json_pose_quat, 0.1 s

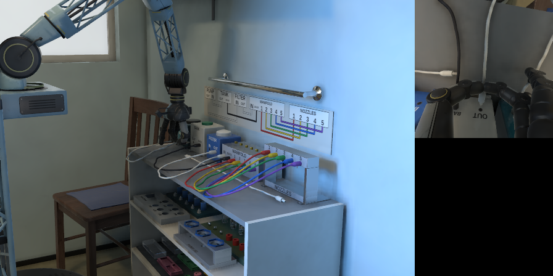R 672 42 43, 1 0 -100, -2 100 0, 0, tips 0 -11 158, 30 95 176, 0 6 160, -30 103 174. Camera -270 -1702 491, 52 83 -21, 85 -53 0
{"arm": {"position": [0.672, 0.042, 0.043], "rotation": [0.007, -0.010, 1.000, -0.001], "gripper": 0.000, "thumb": [0.000, -0.011, 0.158], "index": [0.030, 0.095, 0.176], "middle": [0.000, 0.006, 0.160], "ring": [-0.030, 0.103, 0.174]}}

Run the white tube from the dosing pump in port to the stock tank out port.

{"arm": {"position": [0.676, 0.042, 0.042], "rotation": [0.007, -0.009, 1.000, -0.001], "thumb": [0.000, 0.005, 0.147], "index": [0.030, 0.094, 0.177], "middle": [0.000, -0.019, 0.142], "ring": [-0.030, 0.108, 0.170]}}
